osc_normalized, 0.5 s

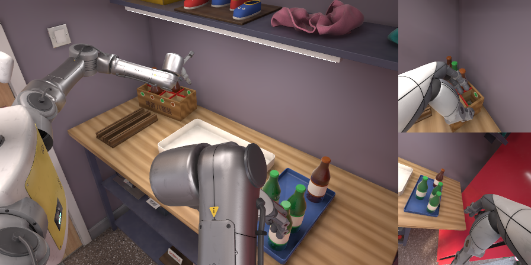R 482 -277 1215, 0 0 -100, 100 0 0, 104, tips 9 -10 133, 25 112 135, 7 113 135, -11 113 131. L 658 640 1080, 56 22 -80, 32 -95 -3, 40, tips 14 -23 134, 26 -78 135, 7 -79 135, -11 -44 71. Base. Camera 302 -557 1694, 26 76 -60, 94 -34 -2

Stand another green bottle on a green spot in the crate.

[-0.002, 0.000, 0.001, 0.000, 0.000, 0.000, -1.00, 0.000, 0.000, 0.000, 0.000, 0.000, 0.000, 0.000, 0.000, 0.000, 0.000, 0.000, 0.000, 0.082, -0.740, 0.025, -0.006, -0.003, -0.367, 0.24, 0.000, 0.000, 0.000, 0.000, 0.000, 0.000, 0.000, 0.000, 0.000, 0.000, 0.000, 0.000, 0.000, 0.000, 0.000]
